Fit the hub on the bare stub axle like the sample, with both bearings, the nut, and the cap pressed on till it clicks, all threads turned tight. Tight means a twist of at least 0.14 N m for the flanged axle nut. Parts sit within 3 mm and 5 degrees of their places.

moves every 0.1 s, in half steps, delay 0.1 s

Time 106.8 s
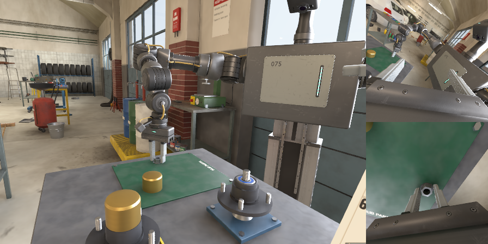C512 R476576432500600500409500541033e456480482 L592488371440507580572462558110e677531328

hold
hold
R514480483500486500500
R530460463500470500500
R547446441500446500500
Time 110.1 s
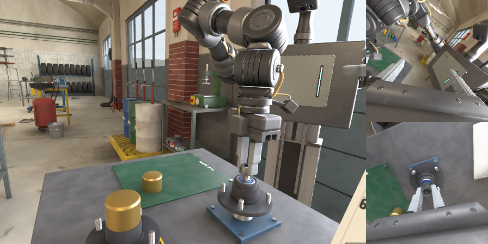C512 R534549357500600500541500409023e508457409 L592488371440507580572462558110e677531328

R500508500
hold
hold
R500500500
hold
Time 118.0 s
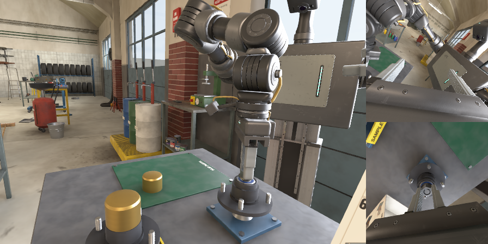C512 R534551357500600500508500600023e505462409 L592488371440507580572462558110e677531328

R500500498500626500500e502498500
R500500498500628500500e502502498
R500500498500628500500e502500498
R500500498500624500500
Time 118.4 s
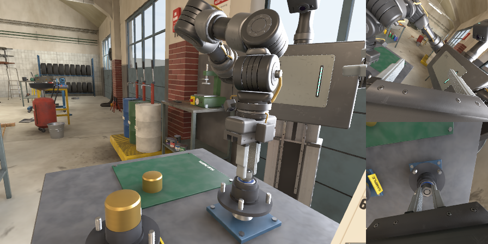C512 R534551357500600500583500556023e506462409 L592488371440507580572462558110e677531328

R500500498500596500500e498510498
R500500498500562500500
R500500498500530500500
hold
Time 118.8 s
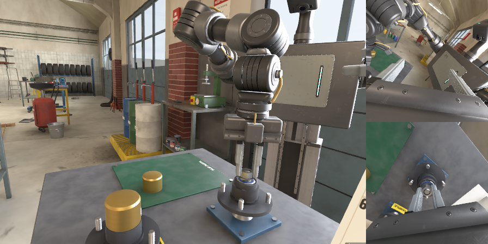C512 R534551357500600500598500480023e505464408 L592488371440507580572462558110e677531328

R500500498500502500500
hold
hold
R500500498500482500516
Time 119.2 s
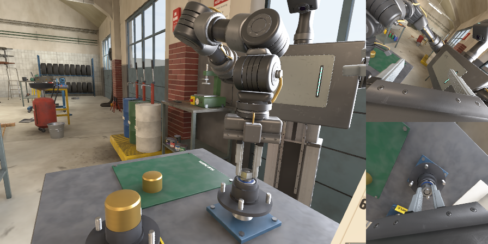C512 R534551357500600500597500475023e505464408 L592488371440507580572462558110e677531328

R500500498500460500500
R500500498500424500500
R500500500500392500500e512472503
R500500502500374500500
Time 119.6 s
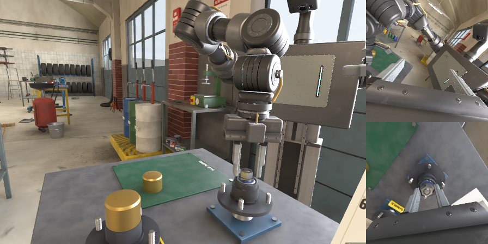C512 R534551357500600500600500502039e506463408 L592488371440507580572462558110e677531328

R500498502500370500500
R500500500500372500500e518470502
R498500500500374500500
R500500500500374500500
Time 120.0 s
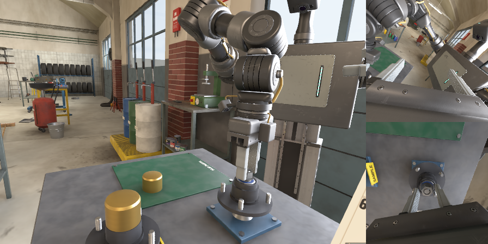C512 R534551357500600500561500579039e509457409 L592488371440507580572462558110e677531328

R502500500500372500500e522472502
R500498500500372500500
R500498502500372500500e512484503
R500500502500372500500e502496502
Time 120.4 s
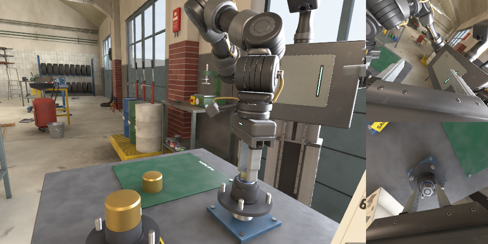C512 R534551357500600500477500597039e513451409 L592488371440507580572462558110e678531328

R500500500500372500500e500498502
R498500500500372500500e502498500
R500500500500372500500e498502500
R500500500500372500500e498502500
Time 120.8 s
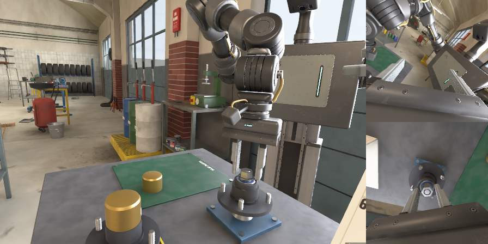C512 R534551357500600500415500552039e514450409 L592488371440507580572462558110e677531328

R500500500500374500500e500498500
R500500500500374500500e500500500
R500500500500372500500e498500502
R500500500500372500500e500498502
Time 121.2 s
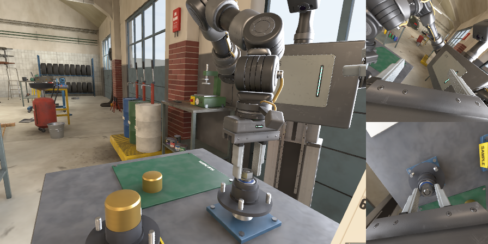C512 R534551357500600500410500456039e514450409 L592488371440507580572462558110e677531328

R500498500500372500500e500498500
R500498502500372500500e500500500
R500500502500376500500e502498500
R500500500500404500500e498504500
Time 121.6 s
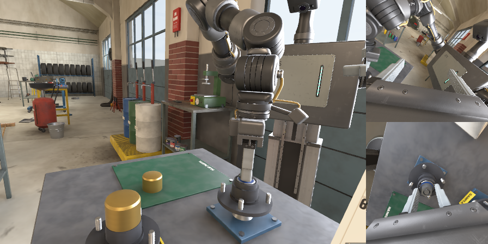C512 R534551357500600500478500402039e514450410 L592488371440507580572462558110e678531328

R500500500502440500476
R500500500502488500500
R500500500500528500500
R500500500498572500500
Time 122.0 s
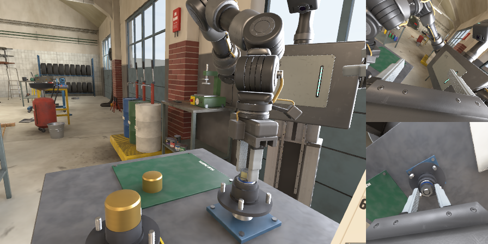C512 R534551357500600500523501403034e514451409 L592488371440507580572462558110e677531328

R498500498498606500500
R500500498500624500500
R500500498500628500500
R500500500500628500500
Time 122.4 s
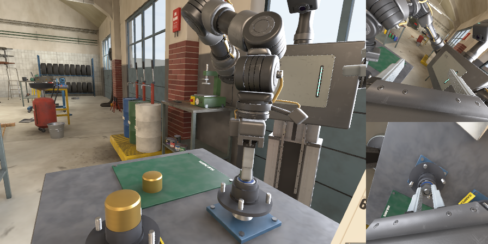C512 R534551357500600500460500408023e510455409 L592488371440507580572462558110e677531328

R500500500500630500500
R500500500500628500490
R500500500500628500500e490518499
R500500500500628500500e496508500
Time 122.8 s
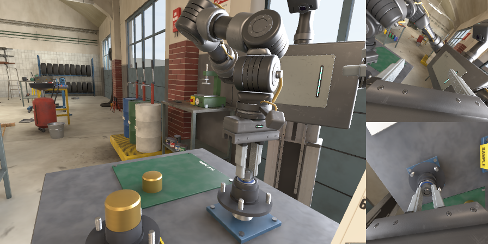C512 R534551357500600500403500475023e506461408 L592488371440507580572462558110e677531328

R500500500500628500500e500500500
R500500500500628500500e498502500
R500500500500628500500e500498500
R500500500500628500500e502500498
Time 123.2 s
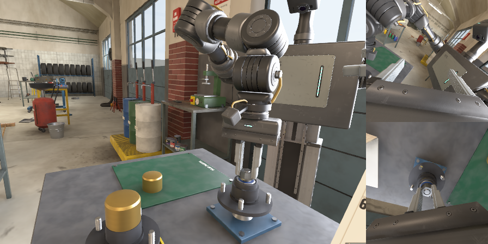C512 R534551357500600500420500560023e506462408 L592488371440507580572462558110e677531328

R500500500500628500500e502502498
R500500500500628500500e502500498
R500500498500628500500e500502498
R500500498500628500500e502498498
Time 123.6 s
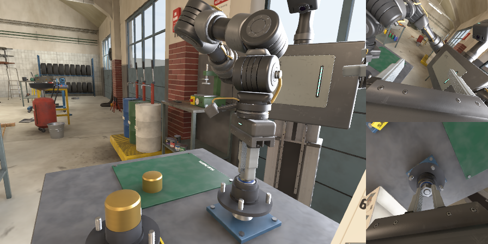C512 R534551357500600500486500599023e506462409 L592488371440507580572462558110e677531328

R500500498500628500500e502502498
R500500498500628500500e502502498
R500500498500628500500e502498500
R500500498500628500500e502502498
